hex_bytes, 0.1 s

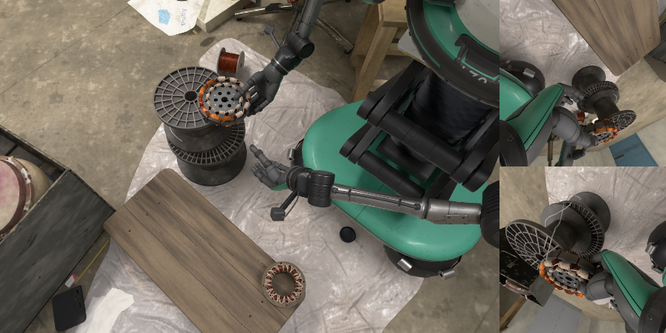R -48 822 604, -80 -2 -60, -5 100 4, 13, tips 17 45 120, 21 71 124, 5 74 125, -12 75 121, -28 84 110. L 1 817 409, -67 8 74, -5 -100 6, 84, tips 15 2 124, 21 -96 126, 4 -97 125, -12 -97 122, -28 -98 106. Camera 1181, -1 90 43, 100 2 0

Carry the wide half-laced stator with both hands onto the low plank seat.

7DF7F784581F7697FBFF77F37F08038008008008057F27FA8017ED7FC8008008007E47EF85C7E480880320A800800800800800800800800800800800800800800800
